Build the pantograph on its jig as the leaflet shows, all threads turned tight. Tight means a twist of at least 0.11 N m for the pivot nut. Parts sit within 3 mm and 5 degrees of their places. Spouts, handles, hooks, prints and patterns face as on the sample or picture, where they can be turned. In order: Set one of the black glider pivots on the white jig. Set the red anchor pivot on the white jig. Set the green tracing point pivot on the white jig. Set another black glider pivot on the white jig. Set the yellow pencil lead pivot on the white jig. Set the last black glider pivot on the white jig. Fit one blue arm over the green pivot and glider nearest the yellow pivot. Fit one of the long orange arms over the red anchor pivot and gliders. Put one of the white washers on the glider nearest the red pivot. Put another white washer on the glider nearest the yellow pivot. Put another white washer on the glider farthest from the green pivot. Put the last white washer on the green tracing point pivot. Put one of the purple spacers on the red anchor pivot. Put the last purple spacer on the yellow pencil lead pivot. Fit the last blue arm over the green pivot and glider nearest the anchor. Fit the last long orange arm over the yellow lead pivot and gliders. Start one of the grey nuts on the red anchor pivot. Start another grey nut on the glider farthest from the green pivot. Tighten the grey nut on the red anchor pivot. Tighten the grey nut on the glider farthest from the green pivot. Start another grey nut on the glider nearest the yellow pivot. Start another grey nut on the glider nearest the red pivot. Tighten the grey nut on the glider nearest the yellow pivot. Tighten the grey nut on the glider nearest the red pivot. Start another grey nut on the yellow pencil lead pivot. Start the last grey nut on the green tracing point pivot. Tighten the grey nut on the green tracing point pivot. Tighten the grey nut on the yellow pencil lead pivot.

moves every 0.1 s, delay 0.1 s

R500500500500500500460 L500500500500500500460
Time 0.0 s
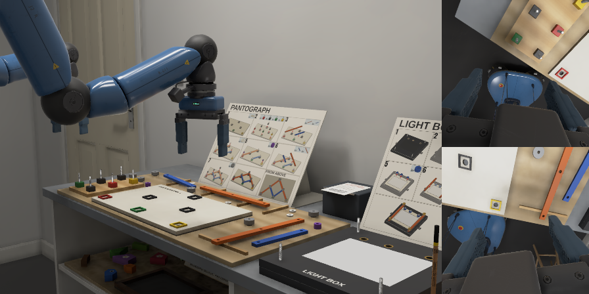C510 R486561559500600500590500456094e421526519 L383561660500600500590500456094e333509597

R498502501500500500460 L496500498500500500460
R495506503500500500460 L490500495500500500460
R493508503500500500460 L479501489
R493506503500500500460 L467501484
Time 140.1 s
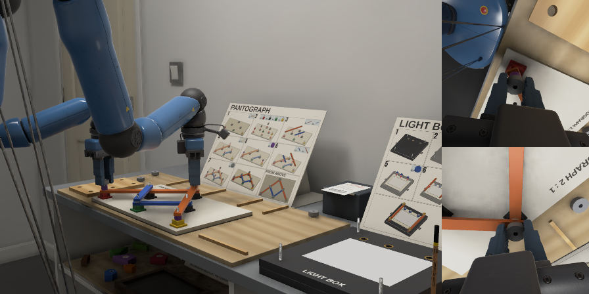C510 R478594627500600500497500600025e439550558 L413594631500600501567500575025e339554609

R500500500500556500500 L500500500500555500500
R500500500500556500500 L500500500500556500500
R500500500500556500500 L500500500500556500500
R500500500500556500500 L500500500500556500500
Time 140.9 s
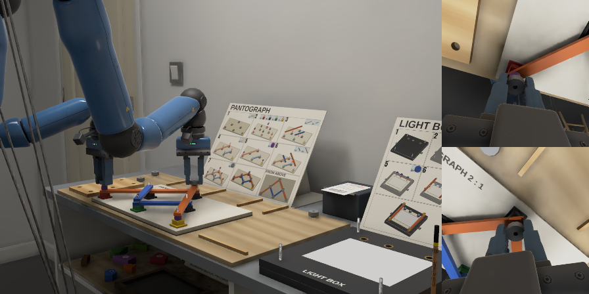C510 R478594627500600500600500491025e439550559 L413594631500600500567500426025e338554609

R500500500501555500500 L501500500500556500500
R500500500501555500500 L501500500500556500500
R500500500500556500500 L501500500500556500500
R500500500500556500500 L501500500500555500500
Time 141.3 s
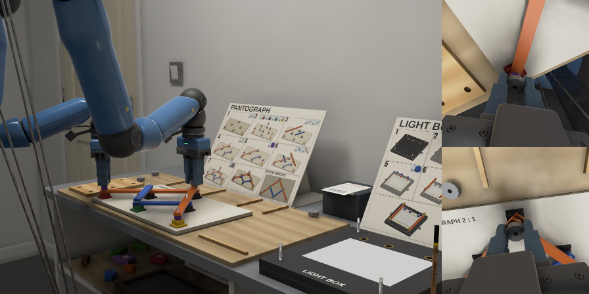C510 R478594627500600500560500420025e439550558 L413594631500600500488500401025e339554609

R500500500500556500500 L501500500500555500500
R500500500500556500500 L501500500500556499500
R500500500500556500500 L500500500500556499500
R500500500500556500500 L500500500500556500500
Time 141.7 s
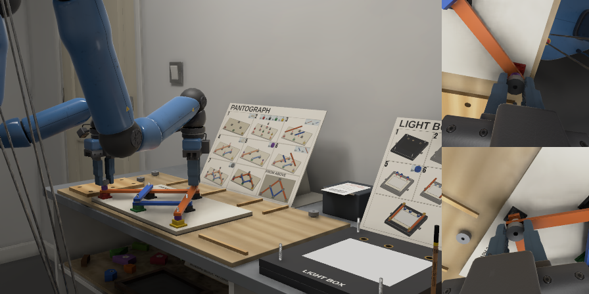C510 R478594627500600500480500402025e439550559 L413594631500600500418500442025e339554609

R500500500500555500500 L500500500500556500500
R500500500500555500500 L500501500500556500500
R500500500500556500500 L500501500500555500500
R500500500500556500500 L500500500500555500500
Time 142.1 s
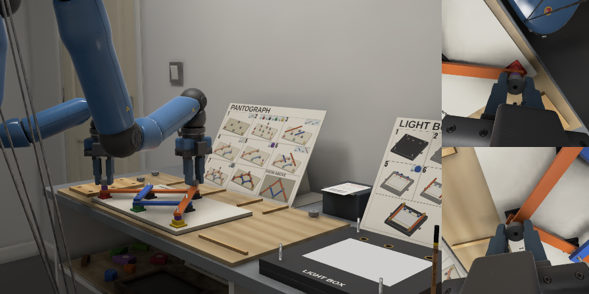C510 R478594627500600500414500450025e439550559 L413595631500600500403500523025e339554609

R500500500500556500500 L500501500500556500500
R500500500500552500510 L500501500500552500511
R500500500500533500500 L500500500500533499500
R500500500500513500500 L500500500500513499500
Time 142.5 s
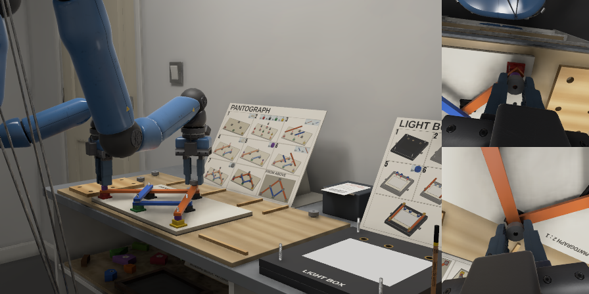C510 R478594627500600500403500525025e439550559 L413595631500600500446500584026e339554609

L500500500500503500500
hold
hold
hold
hold
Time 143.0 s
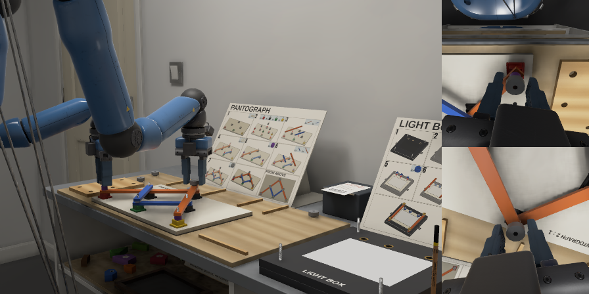C510 R478594627500600500405500530035e439550559 L413595631500600500451500587036e339554609

R500500499500477500500 L500500500500477500500
R500500499500453500500 L500500500500453500500
R500500500500445500500 L500500500500445500500
R500500500500444500500 L500500500500445500500
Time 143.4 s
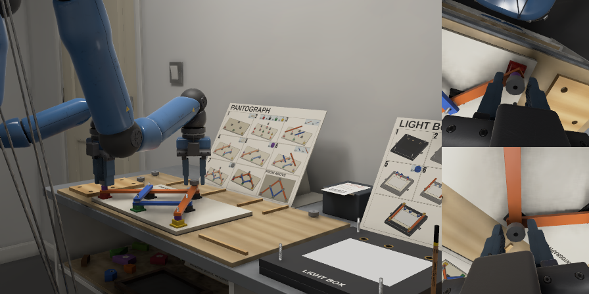C510 R478594627500600500401500486035e439550558 L413595631500600500418500557036e339554609

R500500500500444500500 L500500500500444500500
R500500500500445500500 L500500499500444500500
R500499500500445500500 L500500499500445500500
R500499500500444500500 L500500500500445500500
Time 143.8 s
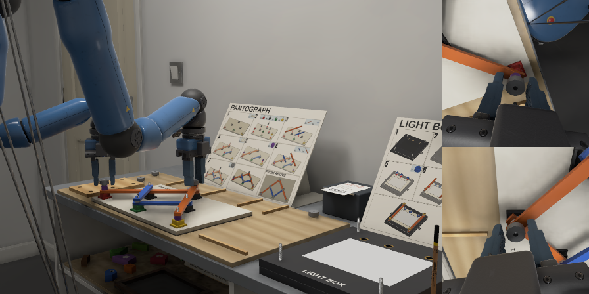C510 R478595627500600500445500417035e439550558 L413595631500600500403500477036e339554609

R500500500500444500500 L500499500500444500500
R500500500500445500500 L500499500500444500500
R500500500500445500500 L500500500500445500500
R500500500500444500500 L500500500500445500500
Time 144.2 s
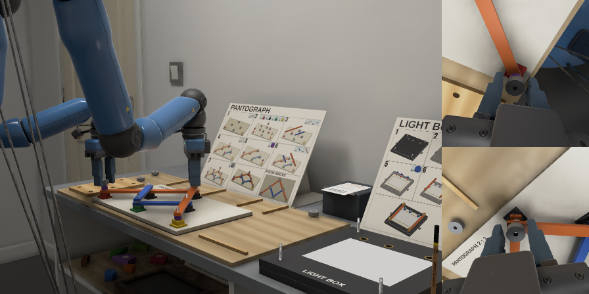C510 R478594627500600500525500403035e439550558 L413595631500600500452500412036e339554609

R499500500500444500500 L499500500500444500500
R499500500500445500500 L499500500500444500500
R500499500500444500500 L500500500500444500500
R500499500500444500500 L500499500500445500500
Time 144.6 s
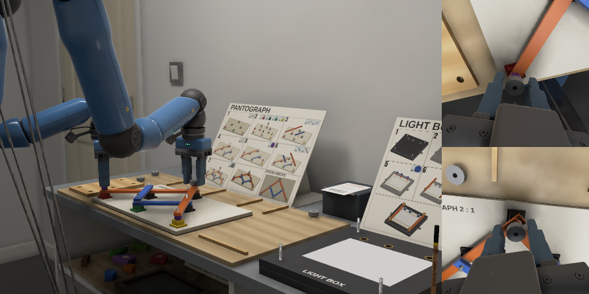C510 R478595627500600500589500454035e439550558 L413595631500600500534500406036e338554609

R500500500500445500500 L500499500500445500500
R500500500500445500500 L500500500500444500500
R500500500500444500500 L500500500500444500500
R500500500500444500500 L500500500500445500500
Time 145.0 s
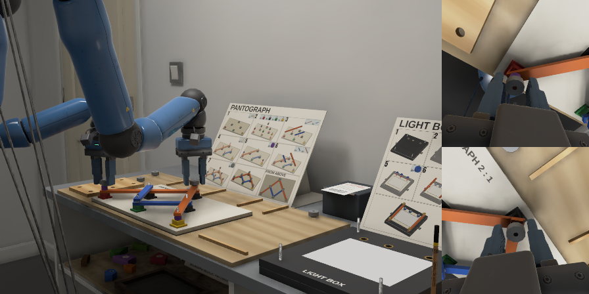C510 R478594627500600500593500536035e439550558 L413595631500600500593500463036e339554609

R500500499500444499500 L500500499500445500500
R500499499500444499500 L500500499500444500500
R500499500500445500500 L500500500500444500500
R500500500500445500500 L500500500500444500500
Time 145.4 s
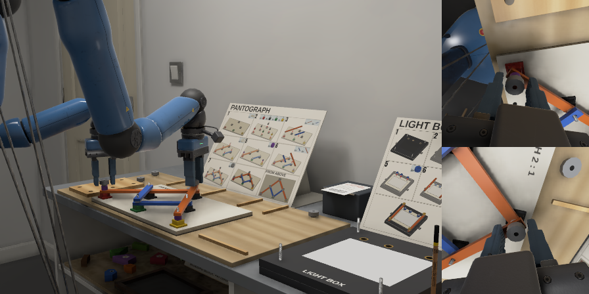C510 R478594627500600500535500594035e439550558 L413595631500600500590500544036e339554609

R500500500500444500500 L500499500500444500500
R500500500500448500465 L500499500500448500465
R500500500500467500500 L500500500501467500500
R500500500500487500500 L500500500501487500500
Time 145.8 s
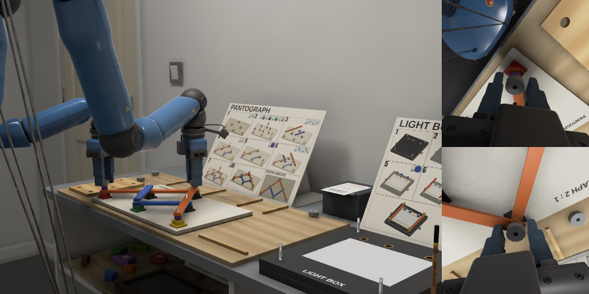C510 R478594627500600500459500591034e439550558 L413595631500600500533500595036e339554609

hold
hold
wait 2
R500499500500523500500 L500500500500523500500
R500500500500547500500 L500500500500547500500
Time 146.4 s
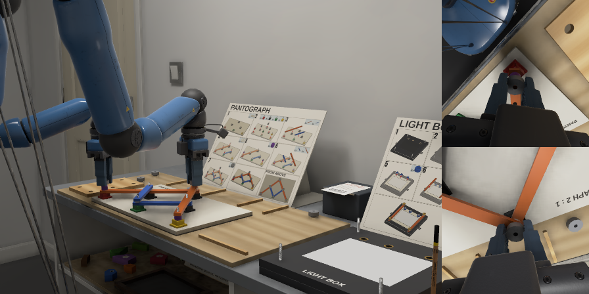C510 R478595627500600500454500589026e439550558 L413595631500600500527500596024e339554609

R500500500500555500500 L500500500500555500500
R500500500500555500500 L500500500500555500500
R500500500500555500500 L500500500500556500500
R500500500500556500500 L500500500500556500500
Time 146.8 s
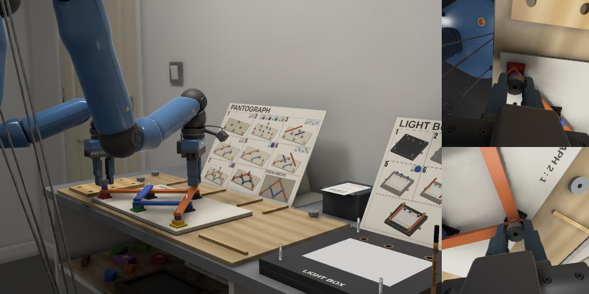C510 R478595627500600500528500596026e439550558 L413595631500600500586500550024e338554609

R500500500500556500500 L500500500500556500500
R500500500500556500500 L500500500500555500500
R500500500500556500500 L500500500500556500500
R500500500500555500500 L500500500500556500500
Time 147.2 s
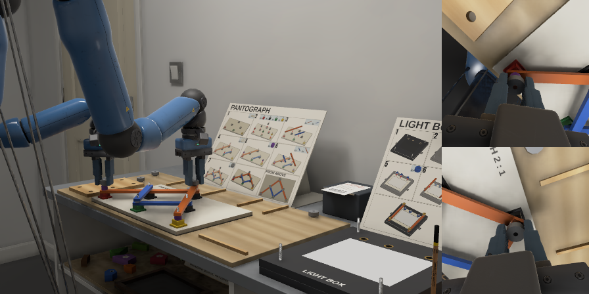C510 R478595627500600500591500542026e439550558 L413595631500600500595500469024e338554609

R500500500500555500500 L501500500500555500500
R500500500500556500500 L501500500500555500500
R500500500500556500500 L501500500500556500500
R500500500500555500500 L501500500500556500500
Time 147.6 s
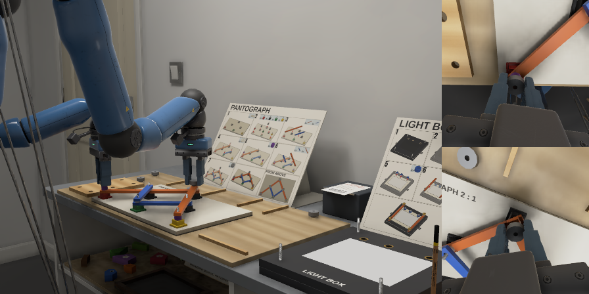C510 R478595627500600500592500461026e439550558 L413595631500600500540500408024e338554609

R500500500500555500500 L501500500500556500500
R500500500500556500500 L501500500500556500500
R500500500500556500500 L501500500500555500500
R500500500500556500500 L501500500500555499500
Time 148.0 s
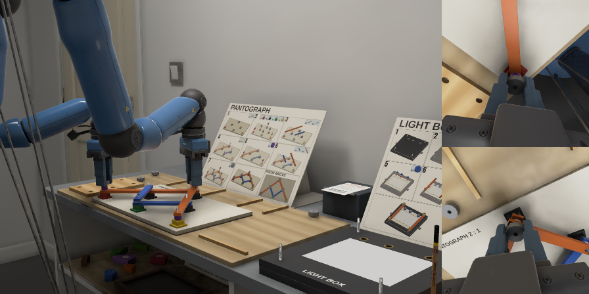C510 R478595627500600500532500405026e439550558 L413595631499600500458500409024e339554609

R500500500500556500500 L500500500500556499500
R500500500501556500500 L500500499500556500500
R500500500501555500500 L501500499500556500500
R500500500500555500500 L500500500499556500500
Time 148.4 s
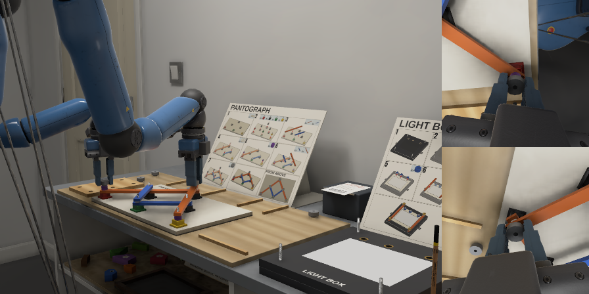C510 R478595627500600500450500413026e439550558 L413595631500600501404500471024e338554609

R500500500500556500500 L500500500499555500500
R500500500500556500500 L500500499500555500500
R500500500500555500500 L500500499500556500500
R500500500500552500510 L500500499499552500511
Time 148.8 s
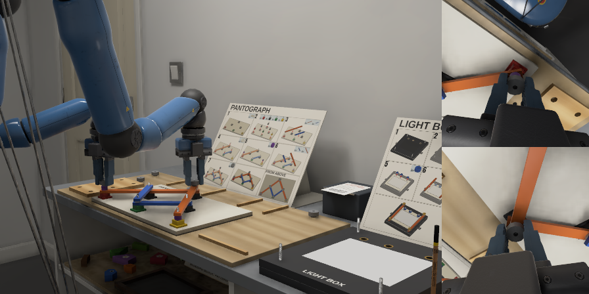C510 R478595627500600500402500480026e439550558 L413595631500600500414500552024e339554609

R500500499501533500500 L500500500499533500500
R500500500501513500500 L500500500500513500500
R500500500
hold
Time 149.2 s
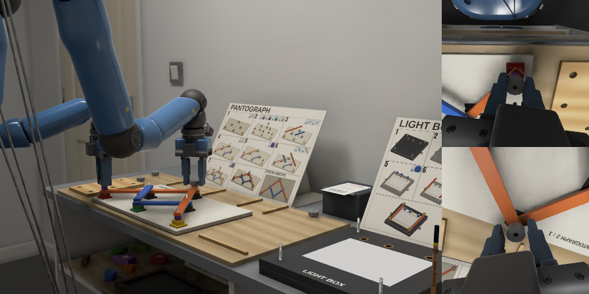C510 R478595627500600500405500530036e439550558 L413595631500600500451500587033e339554609

hold
hold
hold
R500499500500476500500 L500500499500476500500
R500499500500452500500 L500500499500452500500
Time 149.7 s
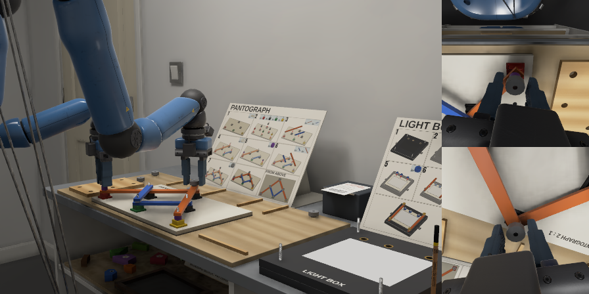C510 R478595627500600500403500526036e439550558 L413595631500600500447500585035e339554609

R500500500500443500500 L500500500500444500500
R500500500500443500500 L500499500500443500500
R500500500500443500500 L500499500500442500500
R500499500500443500500 L500500500500443500500
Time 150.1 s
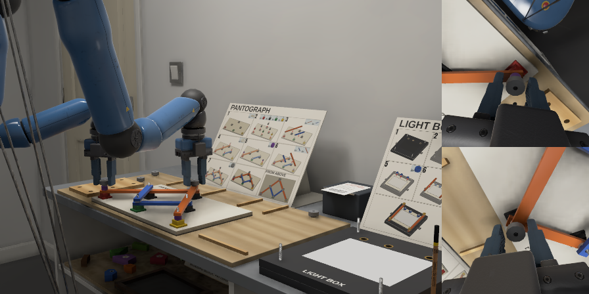C510 R478595627500600500417500444036e439550558 L413595631500600500401500516035e339554609

R500499499500443500500 L500500500500443500500
R500500500500442500500 L500500500500442500500
R500500500500442500500 L500500500500443500500
R500500500500443500500 L500500500500443500500
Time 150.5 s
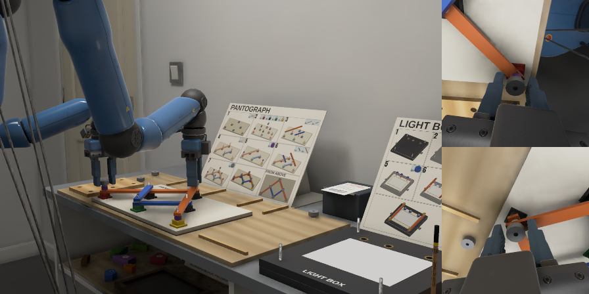C510 R478595627500600500489500401036e439550558 L413595631500600500424500435035e339554609

R500500500500443500500 L499499500500442500500
R499500500500443500500 L499499500500443500500
R499499500500443500500 L500500500500443500500
R500499499500442500500 L500500500500442500500
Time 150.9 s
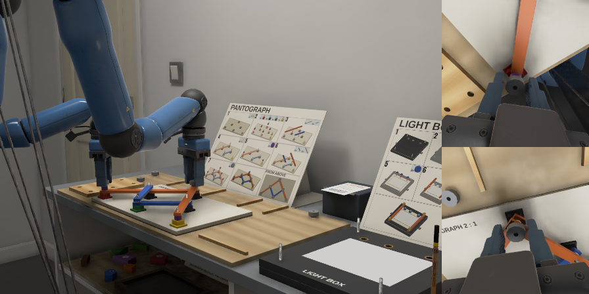C510 R478595627500600500568500427036e439550558 L413595631500600500500500400035e338554609

R500499500500442500500 L500499499500443500500
R500500500500443500500 L500499499500443500500
R500500500500443500500 L500500500500443500500
R500500499500447500464 L500500500500447500465
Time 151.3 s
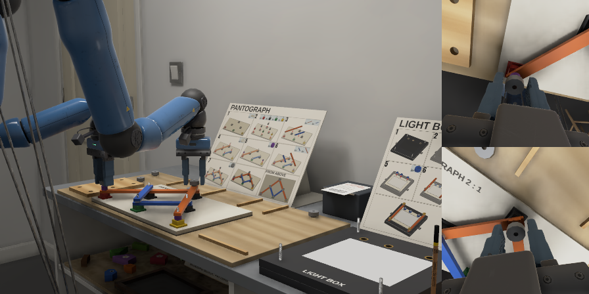C510 R478595627500600500600500505036e439550559 L413595631500600500576500436035e338554609

R500500500500466500500 L500500500500466500500
R500500500500487500500 L500500500500486500500
hold
hold
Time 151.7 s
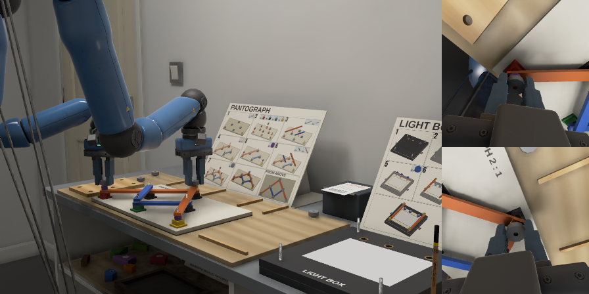C510 R478595627500600500589500546026e439550559 L413595631500600500596500473025e338554609

R500499500500500500500
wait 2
R500500500500522500500 L500500500500521500500
R500500500500544500500 L500500500500543500500
R500500500500552500500 L500500500500551500500
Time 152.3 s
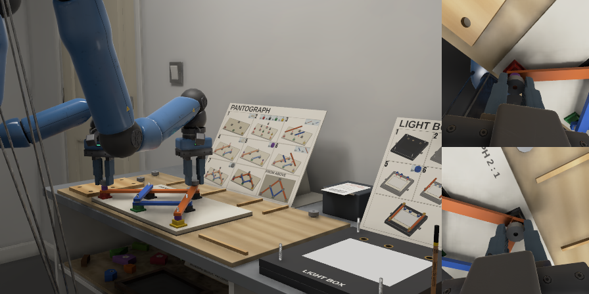C510 R478595627500600500594500534026e439550559 L413595631500600500592500461025e338554609

R500500500500553500500 L500500500500551500500
R500500500500553500500 L500500500500551500500
R500500500500553500500 L500500500500551500500
R500500500500553500500 L500500500500551500500
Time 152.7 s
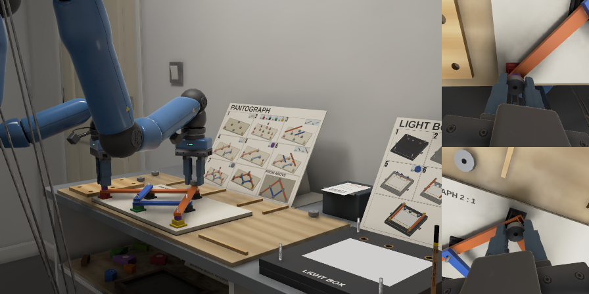C510 R478595627500600500590500457026e439550558 L413595631500600500539500408025e338554609

R500500500500553500500 L501500500500551500500
R500500500500553500500 L501500500500551500500
R500500500500553500500 L501500500500551500500
R500500500500553500500 L500500500500551500500
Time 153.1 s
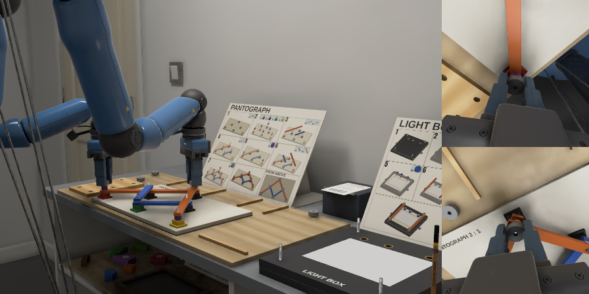C510 R478595627500600500531500405026e439550558 L413595631500600500463500407025e339554609

R500500500500553500500 L501500500500551500500
R500500500500553500500 L501500499500551499500
R500500500500554500500 L500500499500551499500
R500500500500554500500 L500500499500552499500
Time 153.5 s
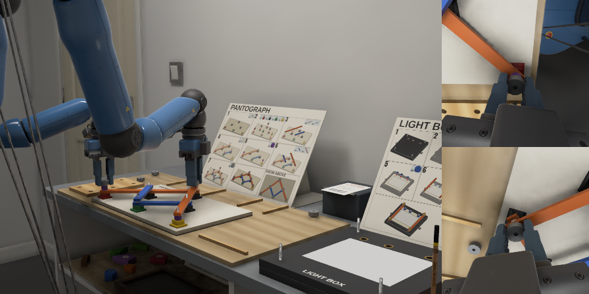C510 R478595627500600500454500411026e439550558 L413595631500600500409499458025e339554609

R500500500500550500500 L500500499500548499500
R500500500500532500500 L500500499500530500500
L500500499500512500500
R500500500500503500500
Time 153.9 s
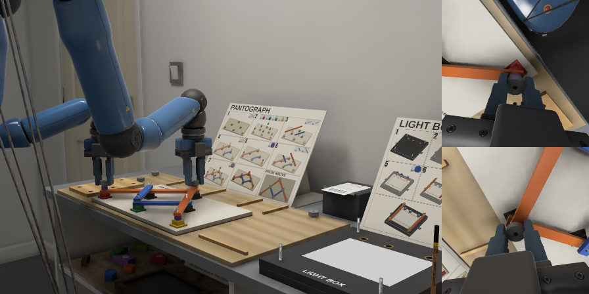C510 R478595627500600500409500458026e439550558 L413595631500600500402500519025e339554609

hold
R500500500500503500500
R500500500500513500500
R500500499500521500500
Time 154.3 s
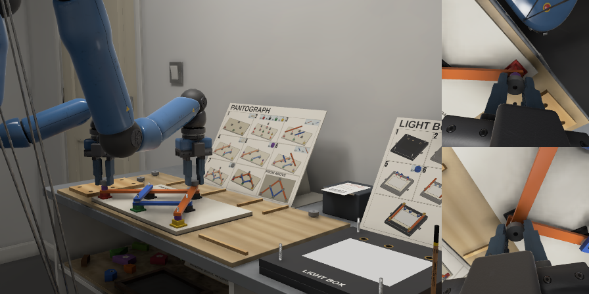C510 R478595627500600500408500460026e439550558 L413595631500600500402500521025e339554609

R500500499500516500500
hold
hold
R500500500500521500500
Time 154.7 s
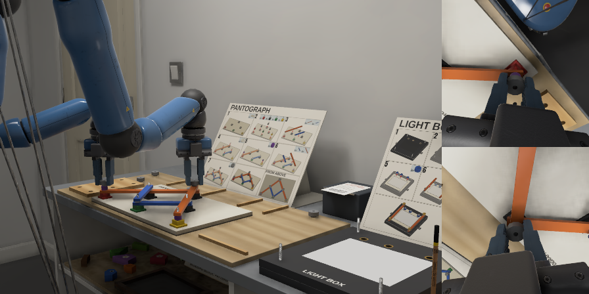C510 R478595627500600500402500480025e439550558 L413595631500600500402500521025e339554609

R500500500500539500500
R500500500500530500500
hold
hold
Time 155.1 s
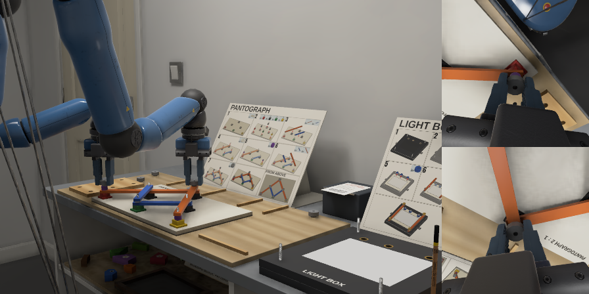C510 R478595627500600500401500515024e439550558 L413595631500600500402500521025e339554609

hold
R500500499500502500513 L500500499500501500513
hold
hold
hold
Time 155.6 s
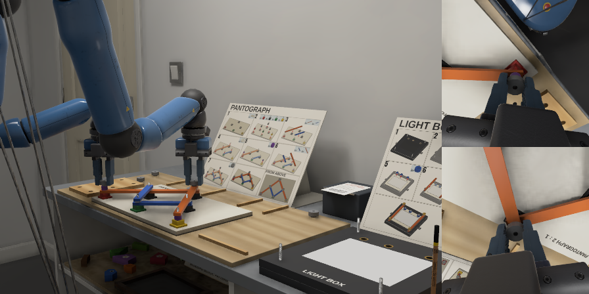C510 R478595627500600500401500517025e439550558 L413595631500600500402500521025e338554609

hold
R500499500
R500495500 L500496500
R500488500 L500489500
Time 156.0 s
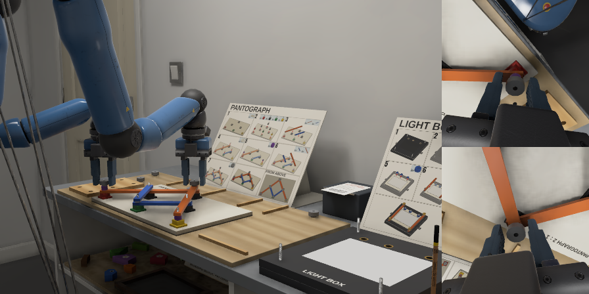C510 R478595627500600500402500518037e439550558 L413595631500600500402500522038e338554609

R499481502500494500500 L501485504500496499500
R499477506500483500500 L502485510500489499500
R498482510500471500500 L504490520500479499500
R498493514500461500500 L507498531500467500500
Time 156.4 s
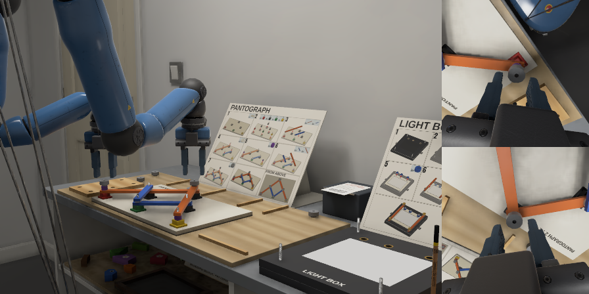C510 R478586628500600500400500501037e440549560 L414589634501600500401501510038e341554609

R497503516500455500500 L509505537500460501500
R497508517500453500500 L509507540500457501500
R497510517500453500500 L509507541500456501500
R497509516500453500500 L509508541500455500500
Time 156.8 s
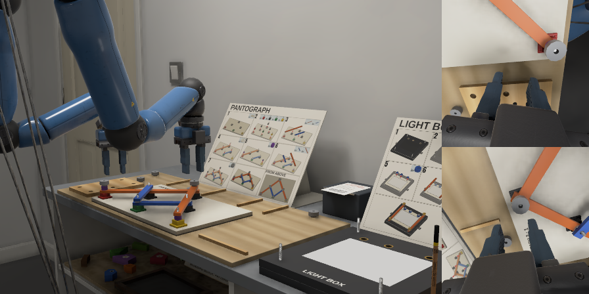C510 R477588635500600500422500438037e441547565 L418591650500600500413500451038e350555611

R497509515500453500500 L509508540501455500500
R497509516500453500500 L508507540501456500500
R497510516500452500500 L509507540500456500500
R497510516501453500500 L509508540500455500500
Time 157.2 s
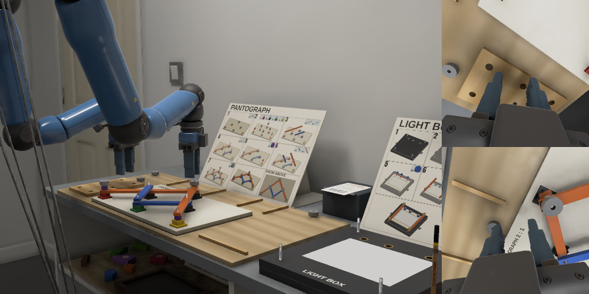C510 R476592643500600499482499402037e442544570 L423595668500600500463500407038e361555619

R497509516501453500500 L509508540501455500500
R497509516500453500500 L509507540501457500500
R497509516500454500500 L508506536501461500500
R497509515500456500500 L507505530501466500500
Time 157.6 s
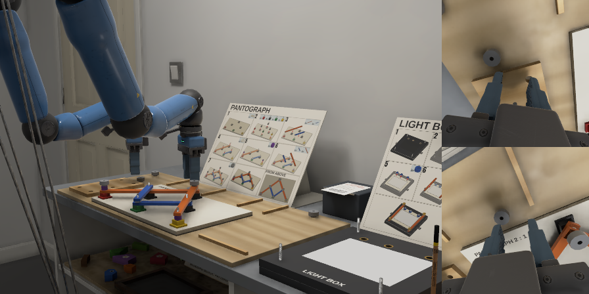C510 R475597650500600500551500414037e443541576 L427598686500600500528500404038e370553629

R497507512500464500500 L505504522500474500500
R498504508500476500500 L503502515500483500500
R499502503500487500500 L501501507501491500500
R500500501501495500500 L500499502
